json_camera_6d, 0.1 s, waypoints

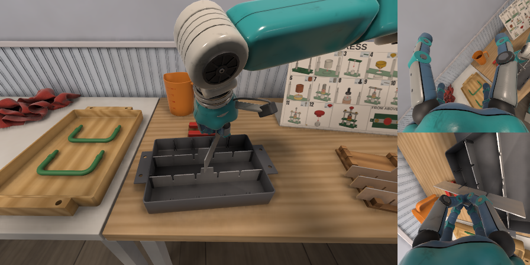R 44 -12 379, 15 39 91, -87 49 -7, 0, tips 0 -6 122, 6 0 122, 0 7 122, -7 0 122. L -244 -294 10, 39 -31 87, 92 10 -38, 126, tips 0 73 123, 73 0 123, 0 -73 123, -73 0 123. Base. Head -20 38. Camera 363, 0 -79 -62
{"right": {"position": [0.044, -0.012, 0.379], "rotation": [0.476, 0.776, -0.414, -0.866, 0.495, -0.068], "gripper": 0.000, "thumb": [0.000, -0.006, 0.122], "index": [0.006, 0.000, 0.122], "middle": [0.000, 0.007, 0.122], "ring": [-0.007, 0.000, 0.122]}, "left": {"position": [-0.244, -0.294, 0.010], "rotation": [-0.032, -0.945, -0.325, 0.920, 0.100, -0.379], "gripper": 0.126, "thumb": [0.000, 0.073, 0.123], "index": [0.073, 0.000, 0.123], "middle": [0.000, -0.073, 0.123], "ring": [-0.073, 0.000, 0.123]}, "base": [0.000, 0.000, 0.000], "head": [-0.349, 0.665]}

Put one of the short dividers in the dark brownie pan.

{"right": {"position": [-0.046, 0.000, 0.363], "rotation": [0.703, 0.659, -0.267, -0.711, 0.651, -0.266], "gripper": 0.000, "thumb": [0.000, 0.022, 0.097], "index": [-0.031, -0.001, 0.081], "middle": [0.000, -0.029, 0.085], "ring": [0.031, -0.001, 0.084]}, "left": {"position": [-0.243, -0.294, 0.010], "rotation": [-0.031, -0.945, -0.326, 0.920, 0.100, -0.379], "gripper": 0.126, "thumb": [0.000, 0.073, 0.123], "index": [0.073, 0.000, 0.123], "middle": [0.000, -0.073, 0.123], "ring": [-0.073, 0.000, 0.123]}, "base": [0.000, 0.000, 0.000], "head": [-0.334, 0.656]}
